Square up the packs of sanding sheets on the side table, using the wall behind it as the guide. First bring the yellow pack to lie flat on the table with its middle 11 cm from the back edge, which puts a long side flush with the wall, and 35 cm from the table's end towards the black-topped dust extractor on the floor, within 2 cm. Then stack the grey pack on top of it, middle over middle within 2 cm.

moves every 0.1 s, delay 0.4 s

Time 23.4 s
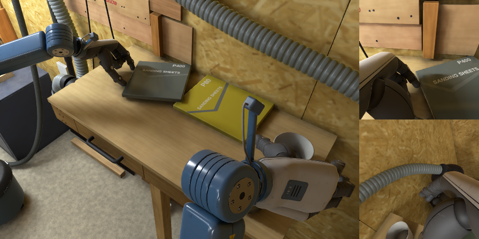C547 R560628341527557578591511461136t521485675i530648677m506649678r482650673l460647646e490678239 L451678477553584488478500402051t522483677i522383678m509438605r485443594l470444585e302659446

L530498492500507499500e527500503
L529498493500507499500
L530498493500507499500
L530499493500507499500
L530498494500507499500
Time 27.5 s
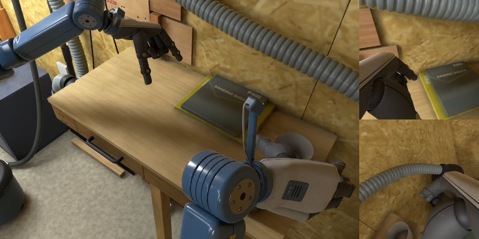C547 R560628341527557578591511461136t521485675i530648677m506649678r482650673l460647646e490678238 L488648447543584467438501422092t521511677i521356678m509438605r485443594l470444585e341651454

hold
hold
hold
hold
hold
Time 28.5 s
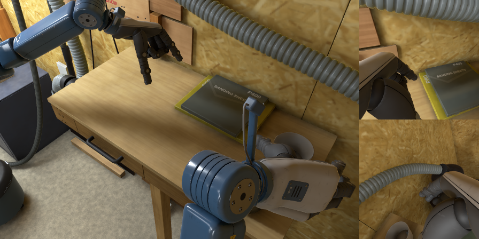C547 R560628341527557578591511461136t521485675i530648677m506649678r482650673l460647646e490678238 L488648447543584466438500422092t521511677i521356678m509438605r485443594l470444585e341651454

done
